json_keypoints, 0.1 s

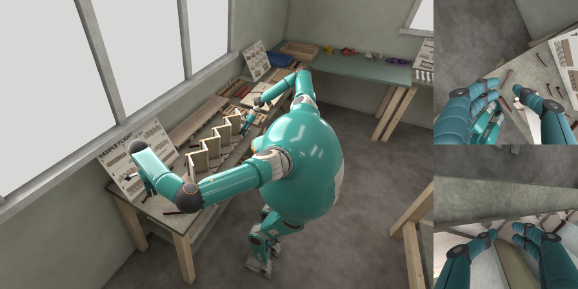R 400 -327 52, 23 42 -88, -17 90 39, 24, tips 0 -23 146, 12 18 146, -12 18 147. L 469 451 239, -1 0 -100, 84 -55 -1, 22, tips 0 20 145, 12 -19 146, -12 -19 146. Base. Camera -123 866 1064, 40 -65 -65, -86 -52 -1
{"right": {"points": [372.8, -377.5, 157.5, 403.9, -346.5, 43.7, 396.4, -307.0, 60.8], "thumb": [0.0, -22.6, 146.2], "index": [11.5, 18.1, 146.3], "middle": [-11.5, 18.4, 146.5]}, "left": {"points": [470.3, 451.0, 358.8, 486.3, 439.5, 238.6, 451.1, 462.4, 239.1], "thumb": [0.0, 20.2, 145.3], "index": [11.5, -18.9, 146.2], "middle": [-11.5, -18.9, 146.2]}, "base": [0.0, 0.0, 0.000]}

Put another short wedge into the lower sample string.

{"right": {"points": [364.5, -359.2, 185.6, 394.9, -333.2, 70.7, 391.6, -295.4, 85.6], "thumb": [0.0, -19.9, 145.6], "index": [11.5, 18.2, 146.5], "middle": [-11.5, 18.6, 146.6]}, "left": {"points": [485.0, 429.8, 338.3, 501.1, 417.9, 218.1, 464.4, 439.3, 218.5], "thumb": [0.0, 20.4, 145.4], "index": [11.5, -19.2, 146.3], "middle": [-11.5, -19.2, 146.3]}, "base": [-0.1, -0.1, 0.000]}
